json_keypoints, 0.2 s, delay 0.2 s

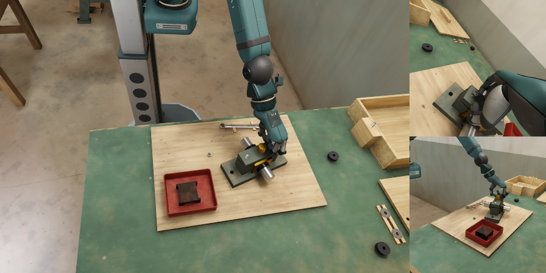R 356 -569 98, 0 0 -100, 44 -90 0, 10, tips 17 29 107, 18 66 108, 7 43 74. Base. Camera 114 -972 725, 7 57 -82, 100 -3 7
{"arm": {"points": [355.9, -569.7, 218.1, 349.4, -555.9, 98.1, 362.6, -582.9, 98.0], "thumb": [17.4, 29.4, 106.7], "index": [17.5, 65.9, 108.5], "middle": [6.5, 43.1, 74.2]}, "base": [0.0, 0.0, 0.000]}

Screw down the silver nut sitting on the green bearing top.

{"arm": {"points": [377.1, -569.1, 217.1, 370.5, -556.1, 97.1, 383.7, -581.3, 97.0], "thumb": [17.4, 29.7, 106.1], "index": [17.6, 63.6, 107.8], "middle": [6.6, 43.1, 73.6]}, "base": [-0.2, 0.0, 0.000]}
